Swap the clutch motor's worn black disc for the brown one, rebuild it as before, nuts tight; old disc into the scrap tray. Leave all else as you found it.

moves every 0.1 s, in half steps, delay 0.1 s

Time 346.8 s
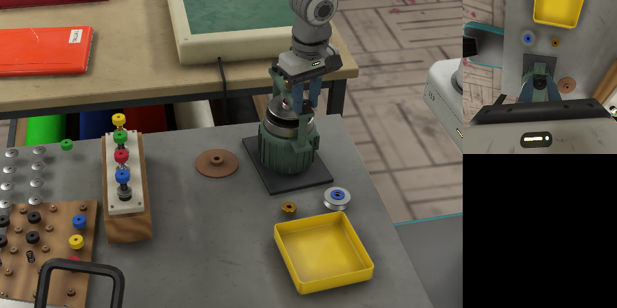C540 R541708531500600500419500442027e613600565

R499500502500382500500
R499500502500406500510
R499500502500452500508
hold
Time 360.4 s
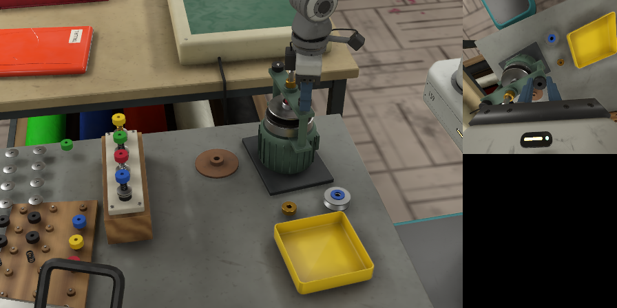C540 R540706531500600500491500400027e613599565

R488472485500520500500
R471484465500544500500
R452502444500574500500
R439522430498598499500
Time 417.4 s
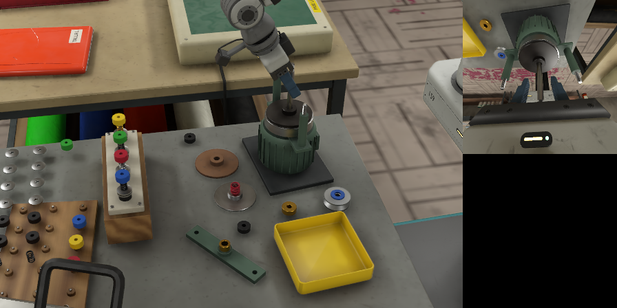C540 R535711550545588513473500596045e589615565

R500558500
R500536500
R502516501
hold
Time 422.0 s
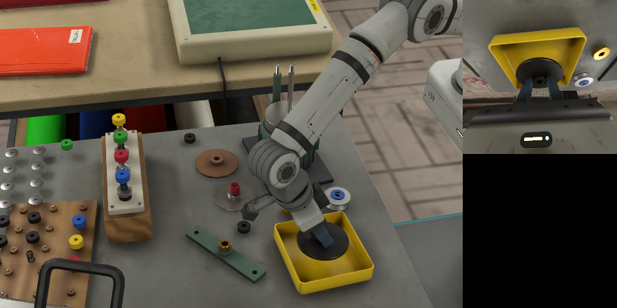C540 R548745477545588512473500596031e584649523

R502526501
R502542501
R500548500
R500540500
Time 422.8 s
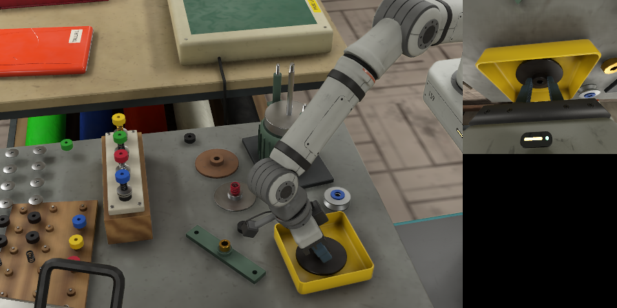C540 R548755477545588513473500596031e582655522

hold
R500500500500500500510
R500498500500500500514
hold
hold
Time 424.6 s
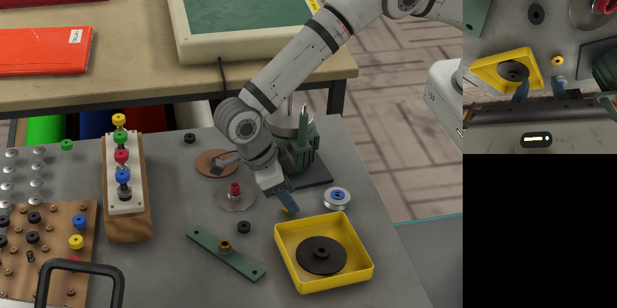C540 R532740499547588503493500600045e576645539

R429508599500526500500
R429512599500528500500
R428512600500528500500
R428516600502528501500
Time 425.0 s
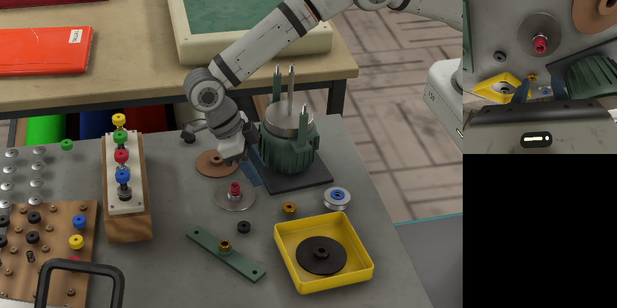C540 R516742520547588493514501599045e567648553

R428520596502526501500
R435524588500524500500
R446528575500520500500
R465528551500512500500
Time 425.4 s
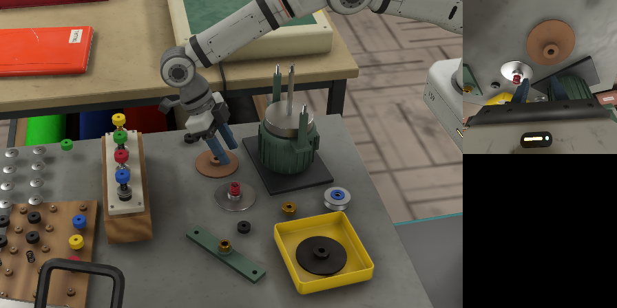C540 R501746541545588484533500595045e560658566

R483524525502506501500
R494514508
hold
hold
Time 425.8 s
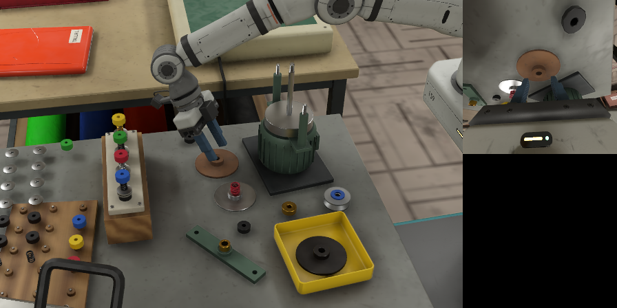C540 R496751548544588482539500592045e557665570

hold
R501510498
R501520498
R501524498
R499522497
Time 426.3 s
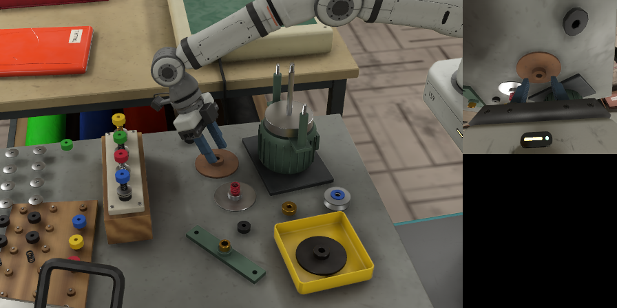C540 R496753548544588482538500592045e557667570

hold
R500504500
hold
R502500501500500500460
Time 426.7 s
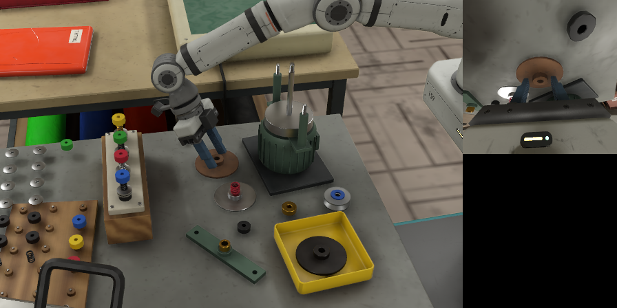C540 R496756548544588482538500592045e556669570

R500500500500500500460
R500500500500500500460
hold
R500500500500500500465
hold
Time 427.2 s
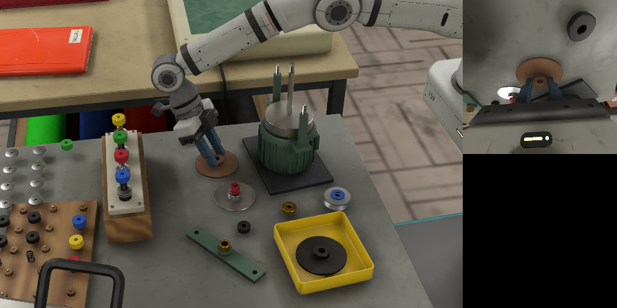C540 R496756548544588482538500592031e556669570

hold
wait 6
R502484501
R502462501
R502430501499496502500
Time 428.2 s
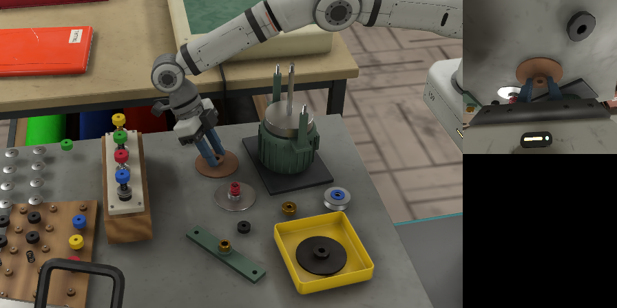C540 R496755548544588482538500592031e556668570

R502404501500490500500
R506382501500480500500
R509372500500474500500
R515368501498472499500
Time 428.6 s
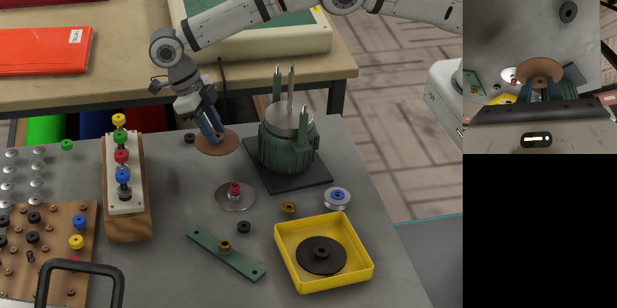C540 R497737548544588486531500595031e559658569

R521370504501472498500
R528372503501470498500
R537376503500470500500
R552382504500470500500
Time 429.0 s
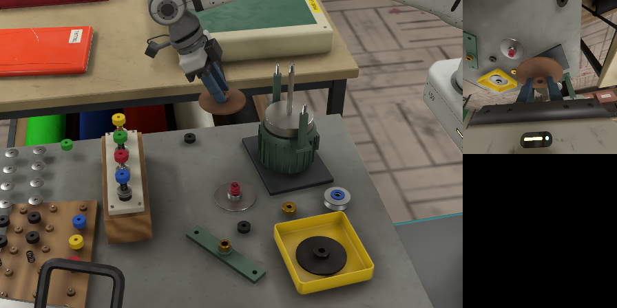C540 R501709548547588495511500599031e564646567

R567392505500472500500
R589412505500472500500
R607438506501472498500
R612476506501474498500
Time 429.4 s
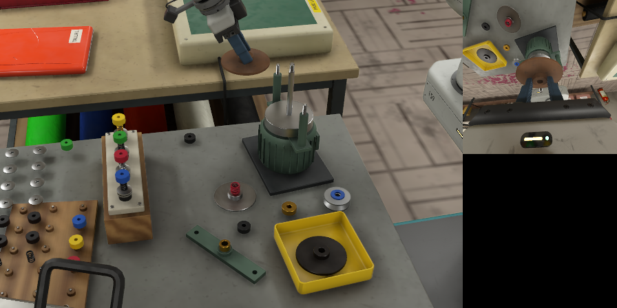C540 R514687549546589505489500599031e578625567

R599506504500478500500
R565524504500486500500
R530528502
R509520500
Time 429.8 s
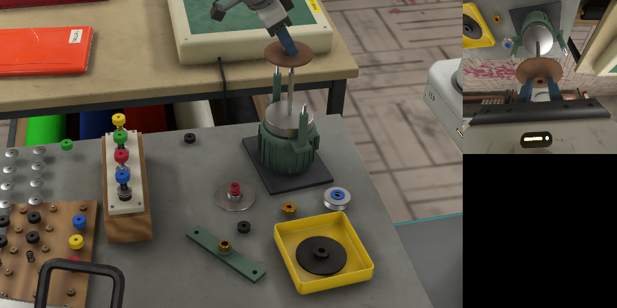C540 R535685550545589512473500596031e595609567

hold
hold
hold
R500510500
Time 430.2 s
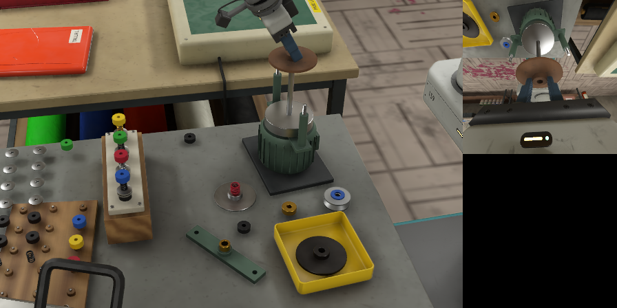C540 R536688550545589513473500596031e596609567

R500518500
R500524500
R500526500
R500526500
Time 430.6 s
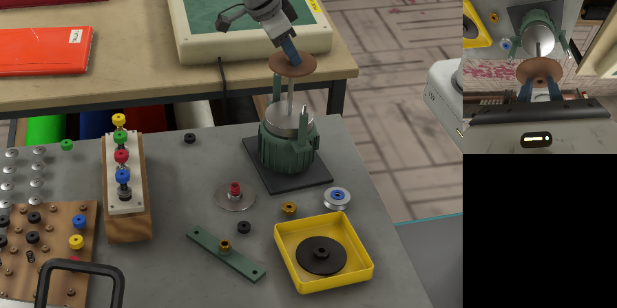C540 R536691550545588513473500596031e595610567

R500526500
R500528500
R500532500
R500546500
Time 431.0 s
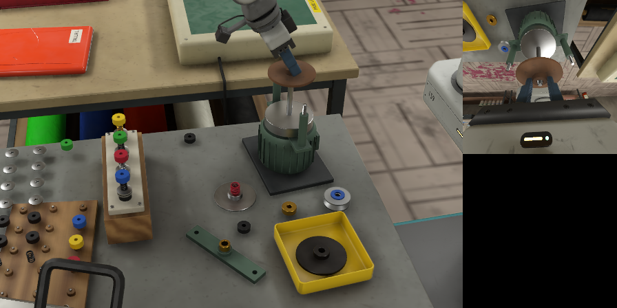C540 R536697550545588513473500596031e593611566

R500558500
R500566500
R500566500
R500564500
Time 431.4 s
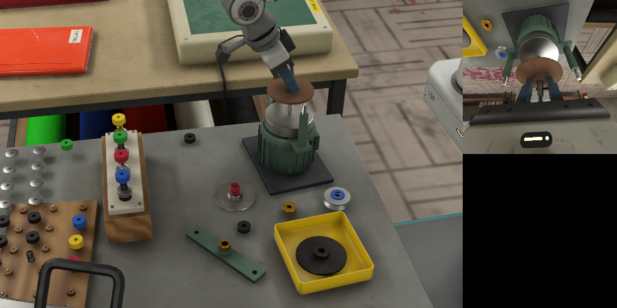C540 R536709550545588513473500596031e589615565

R500558500
R500542500
R502526501
R500510500
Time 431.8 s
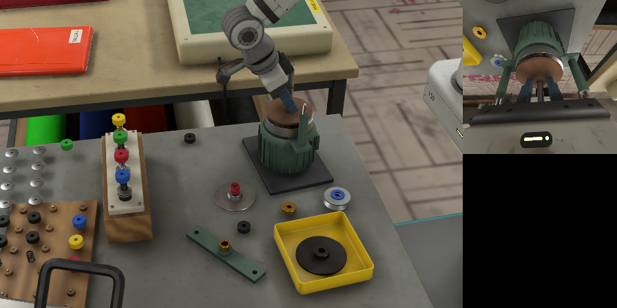C540 R536721550545588513473500596031e585619564

hold
hold
R500502500500500500510
R500500500500500500514
hold
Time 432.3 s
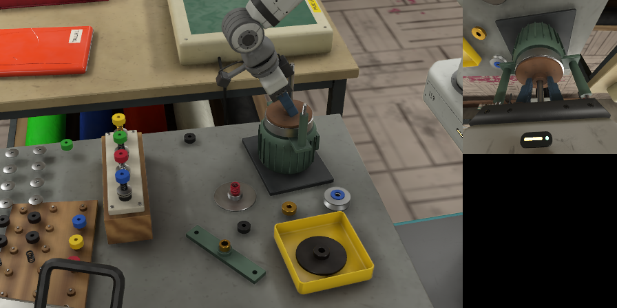C540 R536722550545588513473500596031e584619564

hold
hold
R502496501
R500486500
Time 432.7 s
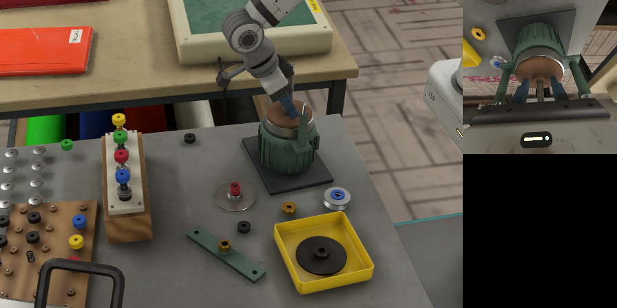C540 R536722550545588513473500596045e584619564

R500472500
R500446500
R502424501
R502416501
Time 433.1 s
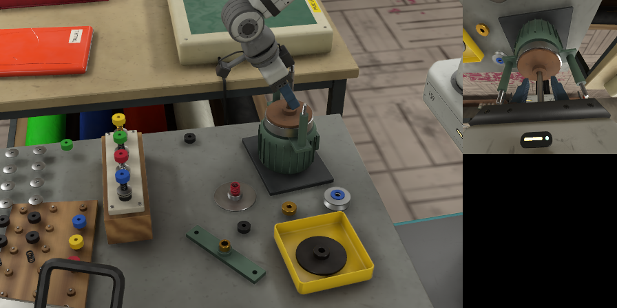C540 R536714550545588513473500596045e587617565

R497426501
R487454500501498498500
R471484499501496498500
R450518492500492500500
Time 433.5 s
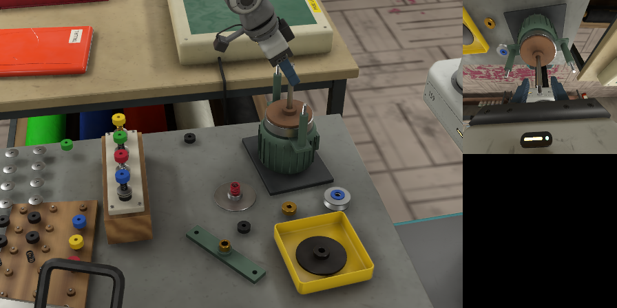C540 R534701550545588513472500596045e591613566

R431544485500488500500
R422568471500486500500
R424582461500486500500
R434588448500484500500
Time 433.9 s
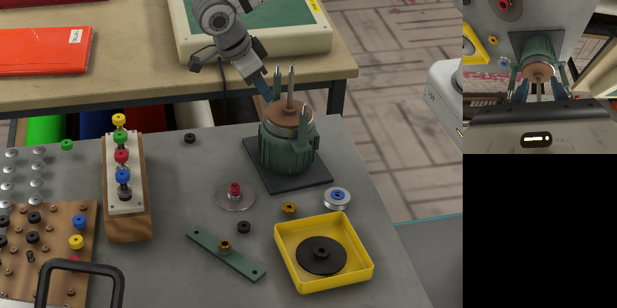C540 R519712546544588517464500593045e580625562

R443590439500484500500
R457592431499486502500
R466592426499486502500
R478584428499486502500
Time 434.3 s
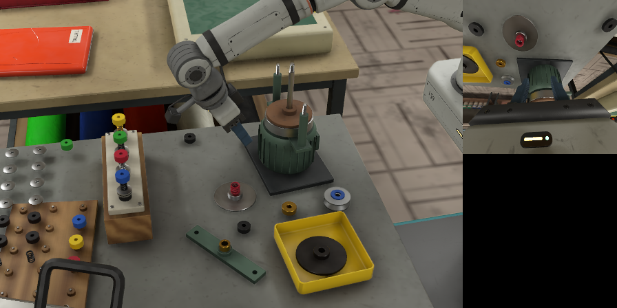C540 R508731533542588521454500589045e568647553

R490576436499488502500
R497556458499492502500
R499538479
R499518493
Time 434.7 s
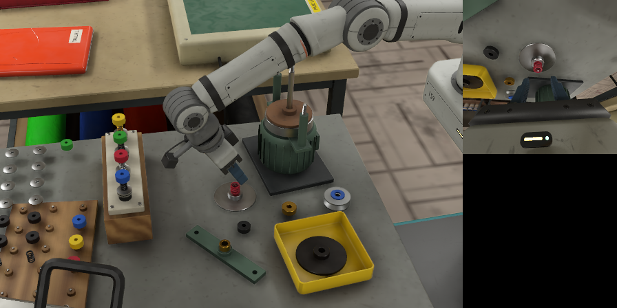C540 R506745522540588525448500585045e564665544

hold
hold
hold
R500508500
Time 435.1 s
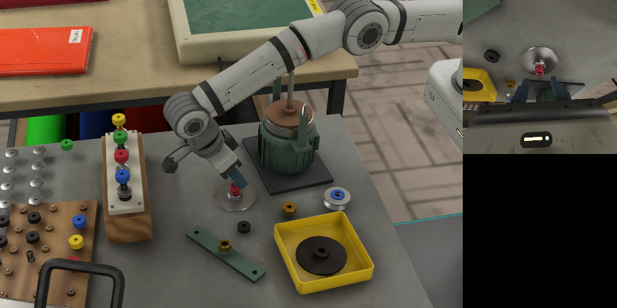C540 R506746521540588524448500585045e564667543

R500520500
R502536501
R500544500
R500540500
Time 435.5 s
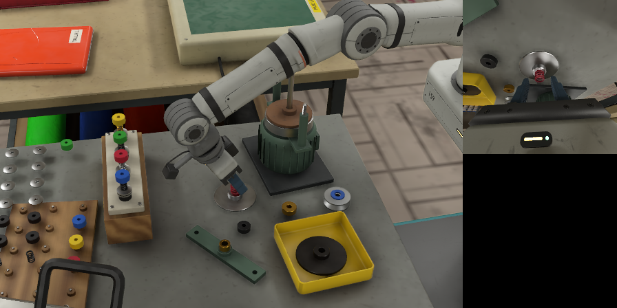C540 R506752521540588524448500585045e564670543

R500526500
R502512501
hold
hold
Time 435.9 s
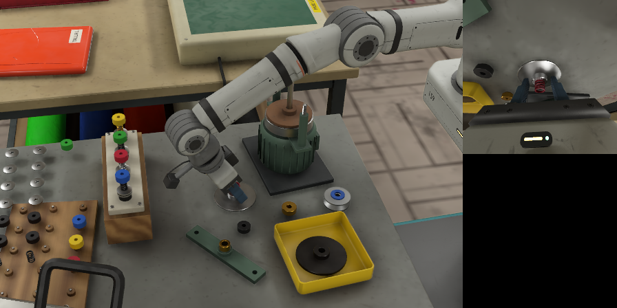C540 R506757521540588524448500585045e563674543

R500498500500500500460
R501498498500500500460
R501500498500500500460
R500500500500500500464
hold
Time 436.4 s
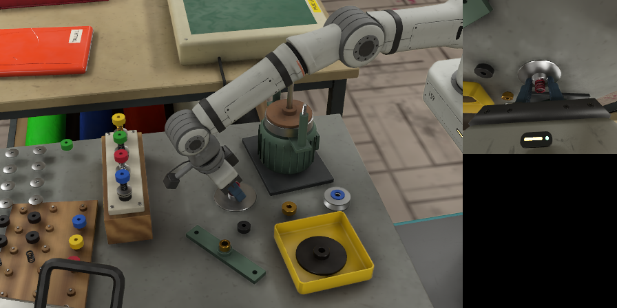C540 R506757521540588524448500585032e563674543

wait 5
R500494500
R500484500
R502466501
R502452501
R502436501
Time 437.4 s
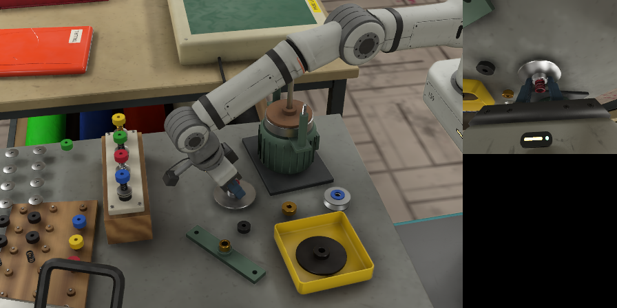C540 R506754521540588524448500585032e563671543

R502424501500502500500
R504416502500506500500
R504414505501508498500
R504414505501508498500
